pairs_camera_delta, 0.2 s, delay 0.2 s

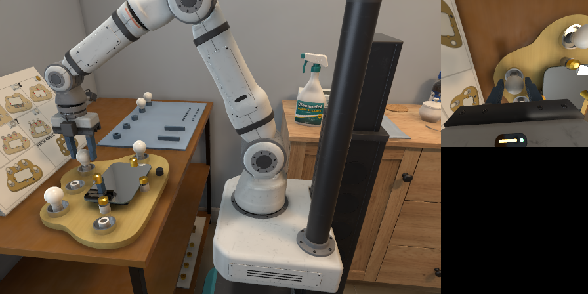R -386 22 837, 0 89 45, 99 4 -9, 46. Base. Camera 1261, 0 -89 -46

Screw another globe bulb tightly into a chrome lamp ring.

position x=+0 y=+0 z=+0 rotation rx=+0.1 ry=-51.4 rz=-26.1 | base forward=+0 left=+0 turn_left=+0.0
